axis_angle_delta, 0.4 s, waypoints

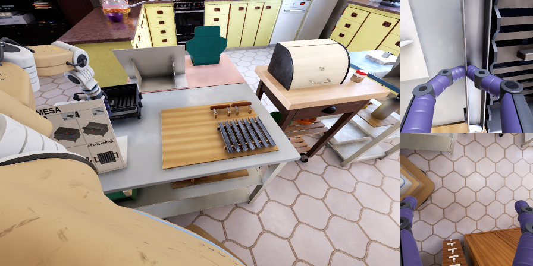R 247 -375 434, 42 11 -90, 64 -74 21, 126, tips 0 -74 146, 0 74 147. L 298 735 106, 12 16 -98, 65 73 20, 0, tips 0 6 145, 0 -7 145. Base. Head 34 49. Camera 81 46 611, 54 37 -75, 56 -83 0

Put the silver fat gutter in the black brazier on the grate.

right position: 0.1 0.0 0.0; rotation: 0.67 -0.73 -0.08 0.1
left position: 0.2 0.3 -0.3; rotation: -0.10 -0.99 -0.08 0.4; gripper: 0.0; thumb: 0.0 -2.4 -1.5; index: 0.0 3.6 -2.5
base: 0.0 0.1 0.0
